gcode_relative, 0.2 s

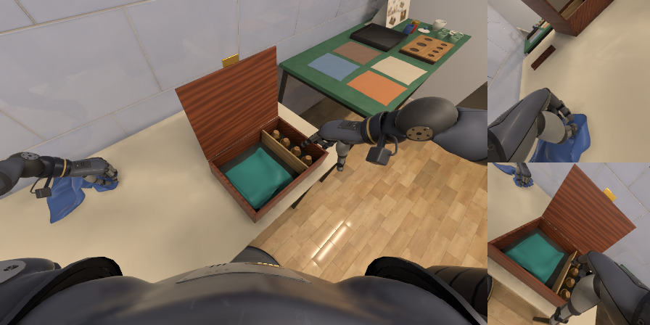R 403 -221 222, 0 1 -100, 71 71 1, 72, tips 15 -13 123, 15 105 124, 6 44 74, -10 40 66, -22 39 60. L 424 518 15, 1 -1 -100, -54 84 -2, 0, tips 15 -35 124, 16 -57 126, 6 -43 74, -10 -40 66, -21 -39 60. Base. Head 0 57. Camera 119 -1 623, 54 0 -84, 0 -100 0

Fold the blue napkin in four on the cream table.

T1 G91 G1 X0.0 Y0.0 Z0.0 A0.0 B0.0 C0.0 S72.2
T2 G91 G1 X-0.7 Y0.3 Z-0.2
T2 M100 (thumb) 0.1 -2.5 0.0
T2 M100 (index) 0.4 3.9 -0.7
